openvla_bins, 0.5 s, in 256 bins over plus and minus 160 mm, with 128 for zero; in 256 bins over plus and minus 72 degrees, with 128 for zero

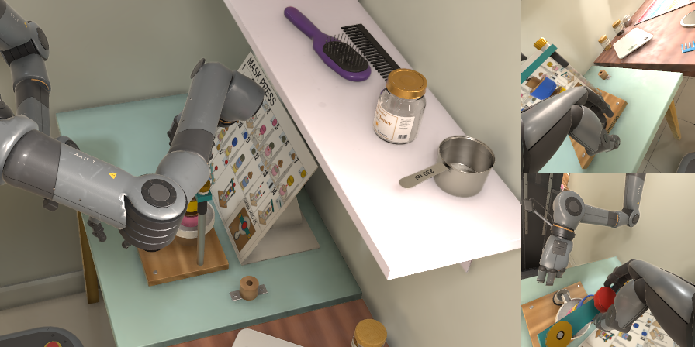R -140 -43 1629, -8 73 68, -75 -49 45, 52, tips 17 12 123, 27 81 125, 6 81 125, -13 40 67. L -307 135 1682, -8 73 68, -99 -13 2, 34, tips 17 -21 124, 26 -72 125, 6 -72 125, -13 -40 66. Base. Camera 1350, 8 -73 -68

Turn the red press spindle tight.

128 128 128 128 128 128 60 128 138 128 127 118 128 128 119 128 128 128 128 128 128 128 128 128 128 91 128 128 128 128 128 128 128 128 128 128 128 128 128 128 128
